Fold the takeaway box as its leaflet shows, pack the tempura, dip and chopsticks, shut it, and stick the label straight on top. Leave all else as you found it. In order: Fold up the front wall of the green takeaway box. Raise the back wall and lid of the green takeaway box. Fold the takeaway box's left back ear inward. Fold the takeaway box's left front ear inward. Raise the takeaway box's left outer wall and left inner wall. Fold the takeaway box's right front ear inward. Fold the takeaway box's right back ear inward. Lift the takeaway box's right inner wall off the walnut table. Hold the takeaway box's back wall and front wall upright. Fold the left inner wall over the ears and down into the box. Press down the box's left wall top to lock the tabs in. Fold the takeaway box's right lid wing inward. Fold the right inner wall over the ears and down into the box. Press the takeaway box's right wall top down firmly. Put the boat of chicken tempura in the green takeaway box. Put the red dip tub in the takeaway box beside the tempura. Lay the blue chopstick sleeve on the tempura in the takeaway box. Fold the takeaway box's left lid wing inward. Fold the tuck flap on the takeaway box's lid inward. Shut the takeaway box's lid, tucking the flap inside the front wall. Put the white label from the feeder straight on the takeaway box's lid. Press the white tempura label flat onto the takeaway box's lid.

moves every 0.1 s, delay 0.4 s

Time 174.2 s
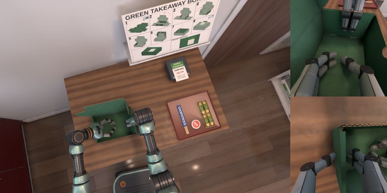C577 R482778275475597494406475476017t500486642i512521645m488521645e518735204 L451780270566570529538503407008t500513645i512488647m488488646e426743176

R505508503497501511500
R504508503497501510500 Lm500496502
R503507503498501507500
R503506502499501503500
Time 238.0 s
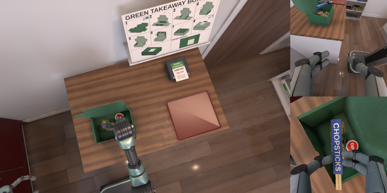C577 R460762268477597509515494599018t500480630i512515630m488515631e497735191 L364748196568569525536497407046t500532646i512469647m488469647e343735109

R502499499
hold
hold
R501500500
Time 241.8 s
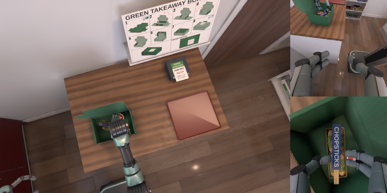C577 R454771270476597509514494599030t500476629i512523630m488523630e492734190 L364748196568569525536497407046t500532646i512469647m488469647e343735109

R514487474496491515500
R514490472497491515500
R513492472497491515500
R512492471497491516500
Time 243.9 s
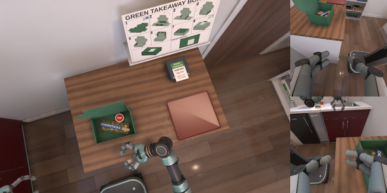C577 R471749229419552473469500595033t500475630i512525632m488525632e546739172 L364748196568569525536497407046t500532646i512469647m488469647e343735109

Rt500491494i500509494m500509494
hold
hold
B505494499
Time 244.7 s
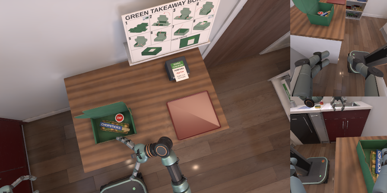C577 R471749229419552473469500595126t500398626i512602629m488602629e546739172 L364748196568569525536497407046t500532646i512469647m488469647e343735109

B535452489
B534453489
B531458490
B526465492
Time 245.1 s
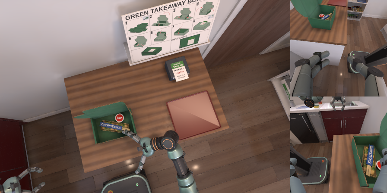C577 R481749239418552475470500596126t500398626i512602629m488602629e555739182 L373748208569568524535498406046t500532646i512469647m488469647e352735123

B520473494
B511484497
hold
hold
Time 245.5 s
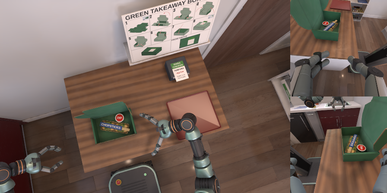C577 R501749260417551477473501596126t500398626i512602629m488602629e573739199 L393748233569569521531497405046t500532646i512469647m488469647e367735146

hold
hold
hold
hold
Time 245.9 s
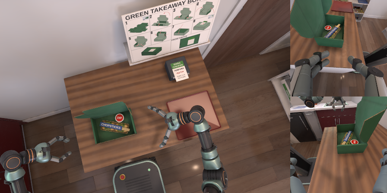C577 R509749268417551478474501597126t500398626i512602629m488602629e580739206 L400748241570569520530497405046t500532646i512469647m488469647e373735155

hold
hold
hold
hold
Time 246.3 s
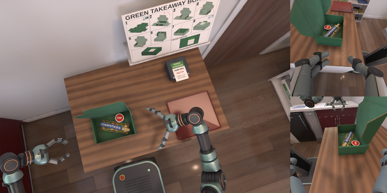C577 R507749266417551478475500597126t500398626i512602629m488602629e579739205 L399748240570569520530497405046t500532646i512469647m488469647e373735155

R489498499t500505505i500494504m500494504 L508513513502500497500
R478498500 L515526527503499494500
R473497500t500505504 L518533533504498492500
R473497500t500503502 L517532532504498493500
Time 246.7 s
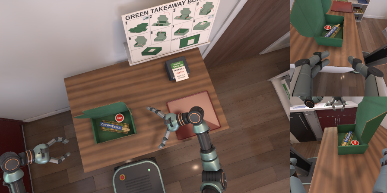C577 R508749266417551478475500597126t500398626i512602629m488602629e579739206 L399748240570569520530497405046t500532646i512469647m488469647e373735155

R473497498t500505503i500498501m500498501 L520531528504498494500
R475496498t500503503i500497502m500497502 L522529523503498494500
R485497498t500502502i500499501m500499501 L523526519503498495500
R495498498i500498501m500498501 L524522515502497496500
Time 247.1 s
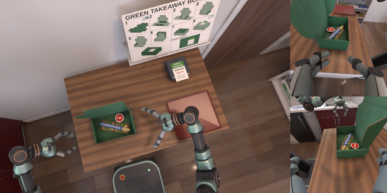C577 R502748266417551478474500597126t500402630i512597632m488597632e571742207 L403755248574564523531498405046t500532646i512469647m488469647e382741162

R498499495 L521515510
R495499491 L518510506501499499500
R491499490 L509504502
R489499490 L502501499
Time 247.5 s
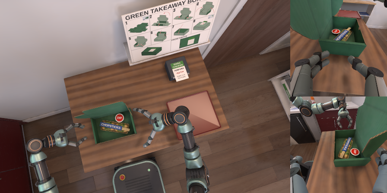C577 R490747266417551478474500597126t500406633i512594634m488595634e561746208 L413770261580554528534500406046t500532646i512469647m488469647e394745170

R488499491 L500499499
R487499493
R488499495
R489499496
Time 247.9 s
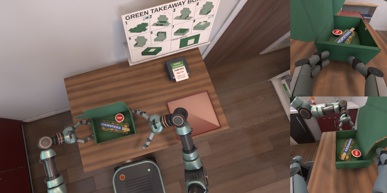C577 R488747264417551478475500597126t500406633i512593634m488593634e559747206 L420775264580551530535500406046t500532646i512469647m488469647e400746171

R493499497
hold
R503499499
R508499500
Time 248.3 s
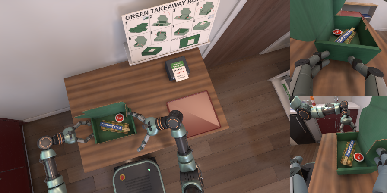C577 R483747261417551478475500597126t500406633i512594634m488593634e553749204 L420775265580551530535500406046t500532646i512469647m488469647e400746171

R511499502
R512499503
R512499504
R512500505
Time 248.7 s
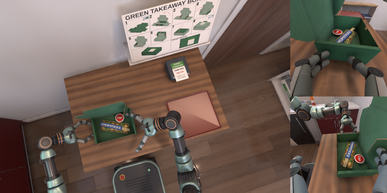C577 R481747261417551478475500597126t500406633i512593634m488593634e552749204 L420775264580551530535500406046t500532646i512469647m488469647e400746171

R516503506
R521507506
R524509506
R524508505
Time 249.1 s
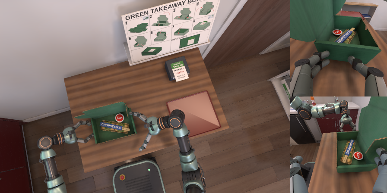C577 R486747262417551478475500597126t500406633i512593634m488593634e557748205 L420775264580551530535500406046t500532646i512469647m488469647e400746171

R515505503
hold
hold
hold
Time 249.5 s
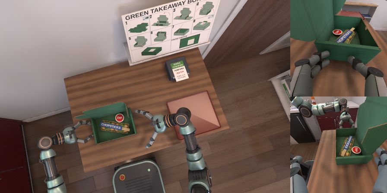C577 R494750265417551478474500597126t500406633i512593634m488593634e565745206 L420775264580551530535500406046t500532646i512469647m488469647e400746171

hold
hold
hold
R499499498
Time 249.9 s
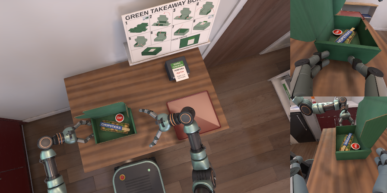C577 R498752266417551478474500597126t500406633i512593634m488593634e569744206 L420775264580551530535500406046t500532646i512469647m488469647e400746171

hold
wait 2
R499517513t500503502i500499501m500499501 L483489497499499499500
R496534527t500506504i500496502m500497502 L466479495499498498500
R491538528t500502502i500499501m500499501 L460474499499498497500
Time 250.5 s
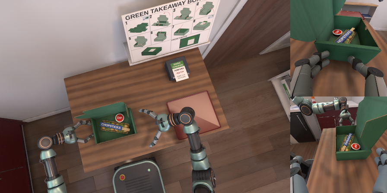C577 R498752266417551478474500597126t500406633i512593634m488593634e568744206 L420775265580551530535500406046t500532646i512469647m488469647e400746171

R487536522t500505503i500496502m500496502 L464472506500497497500
R481533513501500499500t500498499i500501500m500500499 L470469513501496496500
R476527504i500499500m500499500 L476468518501496496500
R475517498 L480469524501495496500
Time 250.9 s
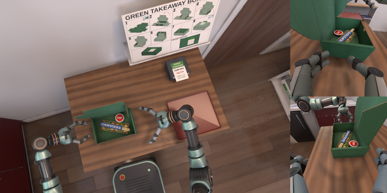C577 R497759272417551478474500597126t500408634i512592635m488592635e563745209 L414771263580551531537499407046t500532646i512469647m488469647e394744171

R477506495 L484473527502494497500
R478502493i500501500 L490479529502494499500
R480502493t500506504i500498502m500497502 L496483530501493500500
R488501495t500513509i500490508m500489508 L504488527500490502500
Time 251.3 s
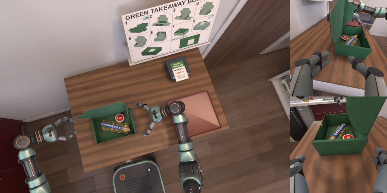C577 R489774279417551477474500597126t500409635i512591636m488590635e551745213 L400758269581546535541497409046t500532646i512469647m488469647e385737176

Rt500512508i500494505 L510492523500488504500
Rt500500499i500500499m500490507 L514495519500487505500
Rt500504502i500494503m500501499 L515496515500488505500
Ri500493503 L510498509500492503500
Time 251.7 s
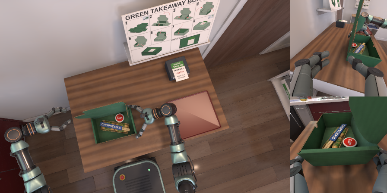C577 R479776276417552478474500597126t500409635i512591636m488590636e544747211 L394749282579543544549497413046t500532646i512469647m488469647e384730186

R500499499t500508504i500493504m500499499 L503499502501497501500
Rt500508504i500493504m500497501
Rt500508504i500493504m500496502 L500500499500500500500
Rt500508504i500492504m500495502 L501499499
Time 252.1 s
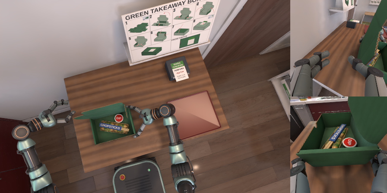C577 R478776276417552478474500597126t500414639i512588638m488584641e543747211 L399747292567548557564501423046t500532646i512469647m488469647e390734186

Rt500509504i500491504
Ri500491505m500494503 L502499497
Rt500510505i500491505m500494503 L506499487499502498500
Rt500511505i500490505m500493504 L510499476498504496500
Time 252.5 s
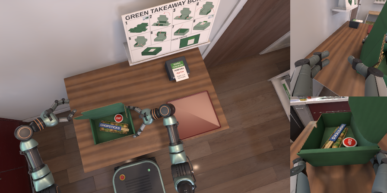C577 R478776276417552478474500597126t500417640i512587639m488584640e543747211 L400747293565548559566502425046t500532646i512469647m488469647e391734186

L509499474498504497500
Rt500513505i500489505m500491504 L506499477
L505499479501502500500
Rt500514506i500488506m500490504 L506500480501502500500
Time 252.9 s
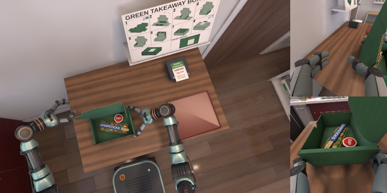C577 R478776276417552478474500597126t500417641i512586639m488583640e543747211 L401747291566548557566500424046t500532646i512469647m488469647e391735184

L508500481501502500500t500501500
Rt500515507i500487506m500489505 L511501482501502500500
L513500485501502501500
L515500488501503501500t500502500
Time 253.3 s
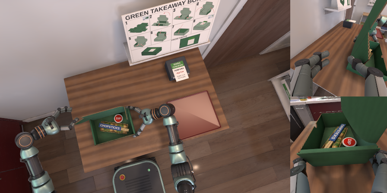C577 R478776276417552478474500597126t500418641i512585639m488583641e543747211 L404747281569547554562498422046t500531646i512469647m488469647e389739176

L518498493500504501500
L520496497499505502500
Ri500489505m500490504 L522495501498506503500t500504501
L522495504498507503500
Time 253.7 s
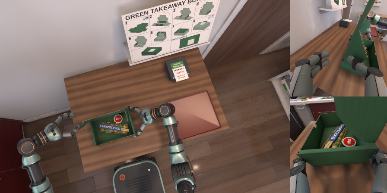C577 R478776276418552477473500596126t500417640i512584640m488582641e543747211 L408747274571547553560499420045t500531645i512469647m488469647e389742169

L522495507498507503500t500505501
L522495510499507502500t500500501i500504500m500504500
L521495510499507501500t500497499i500503499m500503499
L518495508500508501500t500491498i500506499m500507499
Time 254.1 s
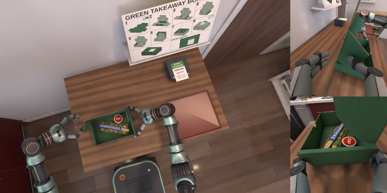C577 R478776276418552477473500596126t500417640i512584640m488582641e543747211 L416747272573550547554500416044t500530645i512469647m488469647e394744172

L516496508t500486497i500510498m500510498
Rt500515506m500488504 L513498508t500488497m500509498
L511499506500500500500t500489497i500509498m500510498
L508499505t500496499i500503499m500505499
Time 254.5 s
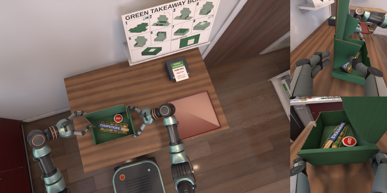C577 R478776276417552478474500597126t500417641i512585640m488582641e543747211 L425745276576553538545500411042t500530645i512471646m488471647e401742181

L506499504t500495499i500505499m500507499
L505499503t500495500i500505500m500506499
L503499503t500495500i500505500m500507499
Rt500514506i500487506m500487506 Lt500494499i500505499m500506499
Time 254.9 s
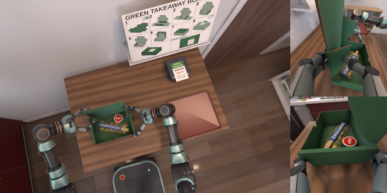C577 R478776276417552478474500597126t500418641i512585639m488582641e543747211 L430745279577553535541500409023t500519643i512479645m488478645e406741186

L501499501t500494498i500505499m500506499
hold
Lt500497500m500505500
Lt500497500i500503500
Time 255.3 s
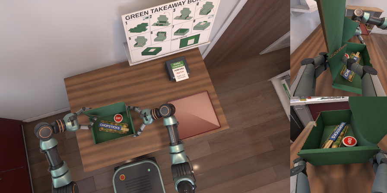C577 R478776276417552478475500597126t500418641i512585639m488582641e543747211 L432744281577553535541500409015t500515642i512483644m488482645e408740188

L500499499
Lt500495499i500504500m500505499
Lm500505499
Lt500495499m500505499
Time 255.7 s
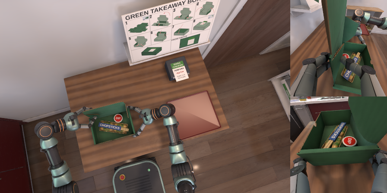C577 R478776276417552478475500597126t500418641i512585639m488582641e543747211 L432745281577553535541500409008t500512642i512487644m488486644e408740189

Li500504499m500506498
Lt500493498i500505499m500507498
Rt500513506m500486506 Lt500491496i500507497m500509497
L499503498t500490496i500508497
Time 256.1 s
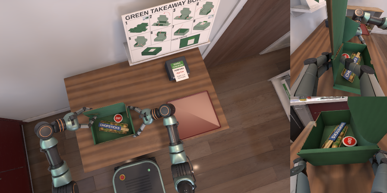C577 R478776276417552478474500597126t500418641i512585639m488582641e543747211 L432745281577553535541500409005t500510643i512489645m488488645e408740189

L497506498t500493497i500506498m500507498
L497505498t500498499i500502499m500502499
Lt500501500i500499500m500499500
Lt500503500i500497500m500498500
Lt500504500i500496500m500497500
Lt500504500i500495500m500496500
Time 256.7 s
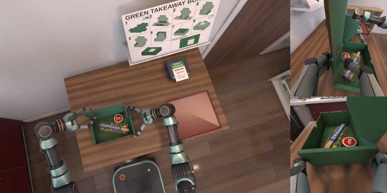C577 R478776276417552478475500597126t500417641i512585640m488582641e543747211 L431746281577553535541500409004t500510643i512489645m488488646e407740188

Lt500511501i500492501m500491500
Lt500512502i500492502
Lt500512502m500494501
Lt500509501m500498501
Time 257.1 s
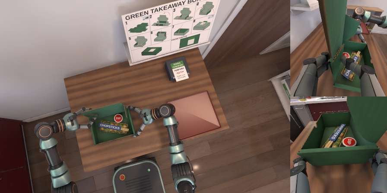C577 R478776276417552478475500597126t500417641i512584640m488582642e543747211 L431746281577553535541500409011t500513644i512486645m488485646e407740188

L500498499501500500500t500510501i500494501m500495501
L499495500506502500500t500508500i500495500m500496500
L497491500512504500500t500505500
L496489500514505501500t500501500
